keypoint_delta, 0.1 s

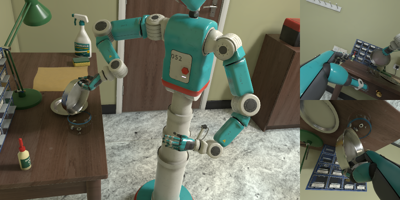R -230 516 941, -98 -4 21, -14 87 -47, 0, tips 9 22 82, 14 29 81, 4 30 80, -9 30 80, -17 31 72. L 128 626 781, -81 4 58, 56 34 76, 63, tips 10 8 81, 14 -69 82, 3 -70 83, -8 -70 80, -19 -69 68. Camera 724, 4 52 85, 100 -8 0

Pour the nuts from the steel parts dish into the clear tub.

R497497503504508514503506510t503528484i498485491m499497498r501496498l501498499 L500500500500500500500500500
